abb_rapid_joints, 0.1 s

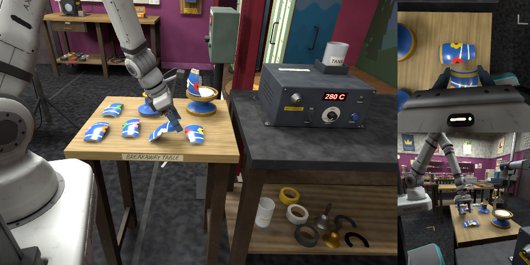R joints 43 29 129 -78 23 129, 343 -375 68, -6 -46 -89, -99 14 -1, 64. Torso joints 544. Camera -360 -228 465, 82 -26 -52, -28 -96 4
MoveAbsJ [42.6,29.2,128.8,-77.9,22.7,129.0], vmax, fine, tool0;
g_MoveTo 64.1;
Set_torso [543.7];

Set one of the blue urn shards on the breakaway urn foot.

MoveAbsJ [42.9,26.9,127.3,-61.3,23.5,111.4], vmax, fine, tool0;
g_MoveTo 61.3;
